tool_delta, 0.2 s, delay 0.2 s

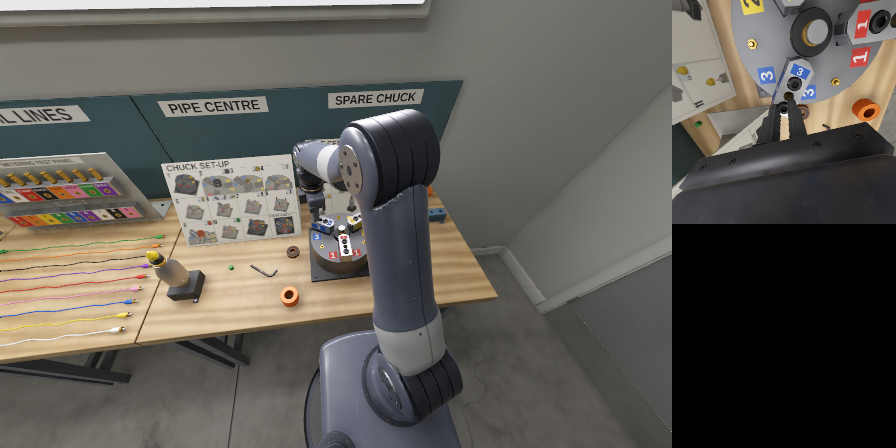R -67 547 493, 0 100 -1, 28 -1 -96, 14. Base. Head -5 50. Camera 699, 0 77 64, 100 0 0

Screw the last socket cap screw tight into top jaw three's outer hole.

R499500501500500608486 B500500500
